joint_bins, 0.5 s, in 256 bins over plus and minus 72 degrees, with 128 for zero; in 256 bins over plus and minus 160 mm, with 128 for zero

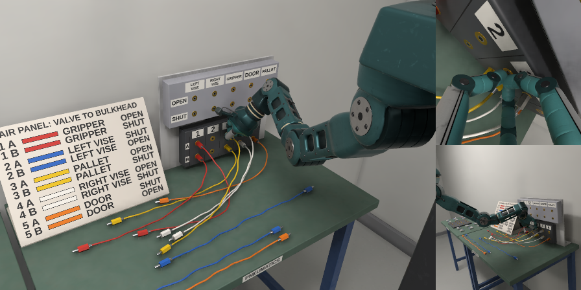R joints 20 45 61 38 -96 34, 711 -118 111, 70 -1 -71, 35 -86 36, 0, tips 0 -11 151, 0 0 146, -11 6 152. Torso joints 705. Base. Camera -265 531 739, 74 -45 -50, -50 -86 5

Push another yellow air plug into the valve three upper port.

127 133 118 128 133 125 15 128 128 128 128 128 128 128 128 128 128 128 128 128
